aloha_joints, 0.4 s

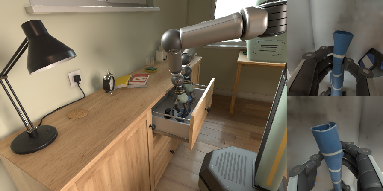R joints 81 14 -125 90 -51 0 -14, 426 -56 80, -14 7 -99, -99 0 14, 34, tips 0 -33 145, 23 14 147, 0 19 146, -23 19 146. L joints 82 20 -126 94 -51 -1 -17, 417 96 79, -15 -7 -99, 99 -1 -15, 6, tips 0 18 146, 23 -8 147, 0 -6 147, -23 -5 148. Torso joints 691. Base. Camera 131 1030 667, 48 -77 -43, -86 -50 -6
[1.426, 0.342, -2.199, 1.643, -0.882, -0.022, -0.296, 0.05, 0.000, 0.018, 0.146, 0.023, -0.008, 0.147, 0.000, -0.006, 0.147, -0.023, -0.005, 0.148, 1.422, 0.237, -2.187, 1.572, -0.885, 0.006, -0.239, 0.27, 0.000, -0.033, 0.145, 0.023, 0.014, 0.147, 0.000, 0.019, 0.146, -0.023, 0.019, 0.146, 0.691, 0.000, 0.000, 0.000]

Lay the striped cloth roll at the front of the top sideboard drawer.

[1.354, 0.312, -2.215, 1.566, -0.867, 0.024, -0.333, 0.00, 0.000, -0.001, 0.138, 0.023, 0.001, 0.143, 0.000, 0.004, 0.143, -0.023, 0.005, 0.143, 1.361, 0.205, -2.222, 1.502, -0.855, 0.061, -0.267, 0.15, 0.000, -0.016, 0.141, 0.023, 0.004, 0.144, 0.000, 0.012, 0.144, -0.023, 0.011, 0.144, 0.691, 0.000, 0.000, 0.000]
